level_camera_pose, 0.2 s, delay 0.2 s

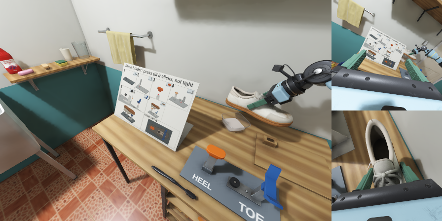R 403 314 436, -40 82 41, 72 0 69, 72. L -360 173 156, 58 7 81, 79 -26 -55, 110. Base. Camera 465, 0 64 77, 100 0 0
R601579359460582541572500569072 L410543289558507581579474445110 B500500500

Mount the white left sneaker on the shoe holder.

R601578359460582541572500569062 B447443437
